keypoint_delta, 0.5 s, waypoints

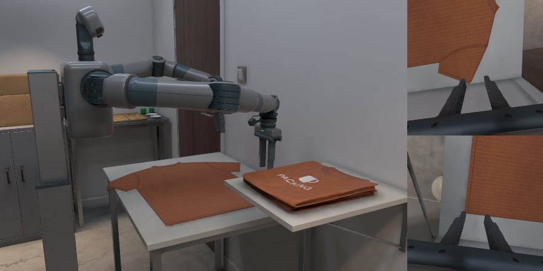R 253 461 1420, -1 100 0, -41 0 91, 46. L 85 414 1931, 10 99 5, -41 0 91, 46. Base. Camera 1411, 0 23 97, 100 1 0

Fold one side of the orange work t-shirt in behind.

R516587507500501500500501500 L560636469520497508520497508 B500500500
